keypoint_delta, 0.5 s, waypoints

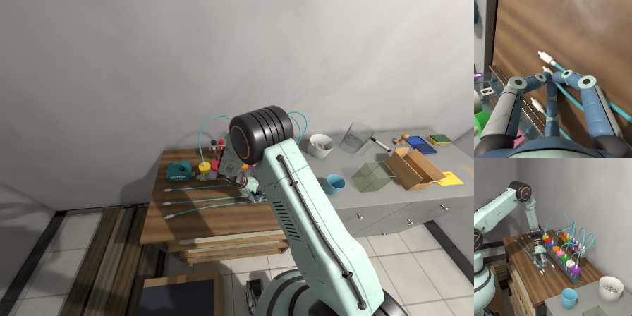R 120 733 379, 64 77 1, -77 64 -1, 4, tips 0 -12 146, 10 2 144, -8 3 143. Base. Head -6 50. Camera 1552, 0 77 64, 100 0 0

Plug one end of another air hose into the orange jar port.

R515410476437545468438529471t500491501i486497492m514496492 B500500500
